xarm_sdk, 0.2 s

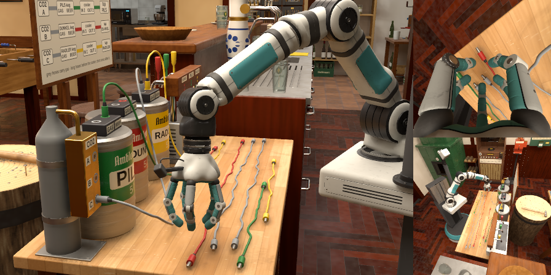R 292 587 93, -8 16 -98, 40 -90 -18, 48, tips 0 -33 146, 31 -10 147, 19 26 147, -19 26 146, -31 -10 147. Base. Camera -281 1355 547, 56 -79 -27, -82 -58 0
arm.set_servo_cartesian([292.1, 587.5, 93.0, -169.6, 0.4, 23.9])
arm.set_gripper_position(261)
arm.move_thumb(0.0, -32.6, 146.5)
arm.move_index(31.1, -10.1, 146.7)
arm.move_middle(18.9, 26.1, 146.5)
arm.move_ring(-18.7, 25.8, 146.4)
arm.move_little(-31.3, -10.0, 146.6)
base.move(0.0, 0.0, 0.0)

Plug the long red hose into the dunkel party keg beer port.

arm.set_servo_cartesian([296.6, 589.4, 74.0, -173.3, 0.1, 24.1])
arm.set_gripper_position(262)
arm.move_thumb(0.0, -32.8, 146.5)
arm.move_index(31.2, -10.1, 146.6)
arm.move_middle(19.5, 26.7, 146.6)
arm.move_ring(-18.5, 25.2, 146.4)
arm.move_little(-31.4, -10.0, 146.5)
base.move(0.0, -0.1, 0.0)
